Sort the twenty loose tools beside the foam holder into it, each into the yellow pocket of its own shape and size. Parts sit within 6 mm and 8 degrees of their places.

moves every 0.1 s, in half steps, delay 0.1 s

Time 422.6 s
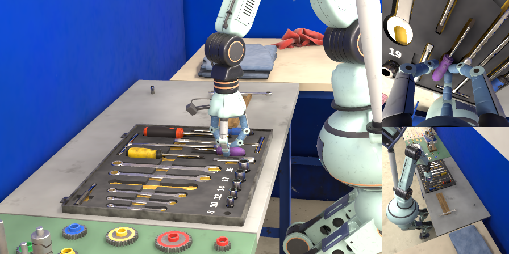C520 R522646620500600500525500597020t500476645i509512642m491512642e561513652

Rt500490501i513503503m486503503
Rt500492501i507501502m492501502
R500498500t500494501m497499501
R500486500t500501500i499498500m501498500
R499472506t500512497i490493496m511493496
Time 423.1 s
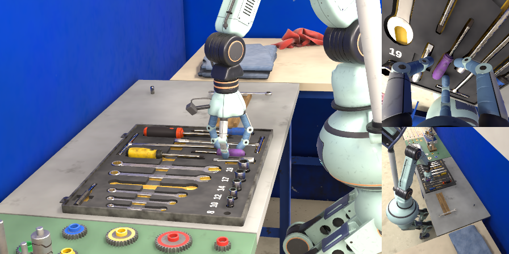C520 R522645620500600500525500597045t500465646i524515646m476515646e562513652

R495458525499496498500t500521493i479487489m522487489
R489452548499490496500t500507501i499499501m502498501
R482462580499476491500t500501503i503502504m497501504
R474480605497462488500
R473492620493456486500t500500501i504502502m497502502
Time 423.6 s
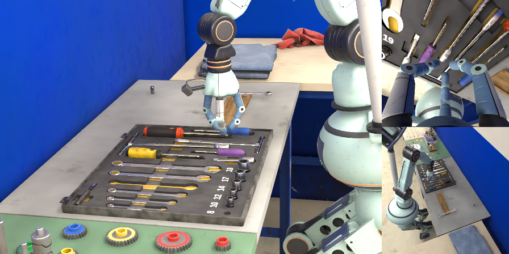C520 R519635633505600499512501599025t500477646i517510645m483509645e568508659

R474496625493454486500t500509496i489494495m512493494
R480500623493454486500t500502500i500500501m500500501
R485502624491454487500t500505498i494496497m507496497
R495502627490454485500t500496502i504502503m495503503
R502502627488454486500t500498501i503502501m496503501
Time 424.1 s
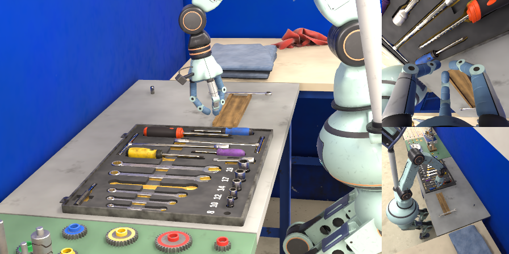C520 R514634667519598494471511595017t500482645i514508644m487507645e563510670

R510502624487454487500i504503502
R517502624487454487500m497502501
R528502623487454487500
R536502621484454487500
R544502615481456486500
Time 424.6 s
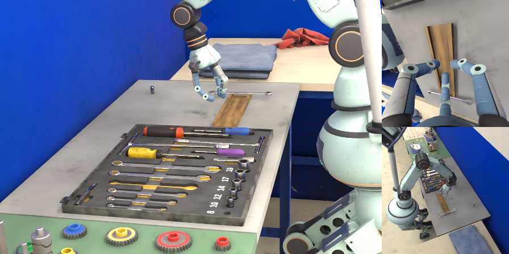C520 R520634700533594492437529572025t500479646i517510646m483510646e558515682

R552502615481456486500
R557502611480458489500
R556504607479460487500
R552506598480462489500
R544508586482466491500
